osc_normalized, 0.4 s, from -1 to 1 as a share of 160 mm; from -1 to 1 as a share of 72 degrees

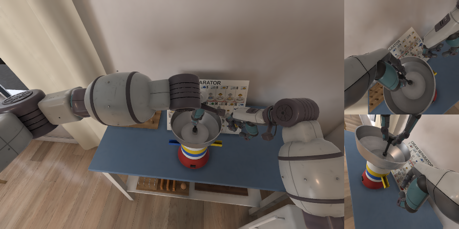R 514 -497 217, 0 0 -100, 87 49 -1, 4, tips 24 41 133, 27 76 135, 9 54 92. L 549 -322 302, 0 3 -100, -91 41 2, 11, tips 22 -40 153, 34 -70 154, 9 -73 154. Base. Camera 147 -222 810, 65 -1 -76, -8 -99 -6

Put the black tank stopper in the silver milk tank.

[0.000, 0.000, 0.000, 0.000, 0.000, 0.000, 0.94, 0.000, 0.000, 0.000, 0.000, 0.000, 0.000, 0.000, 0.000, 0.000, 0.000, -0.001, -0.049, 0.000, 0.000, 0.000, 1.00, 0.000, 0.000, 0.000, 0.000, 0.000, 0.000, 0.000, 0.000, 0.000, 0.000, 0.000, 0.000]
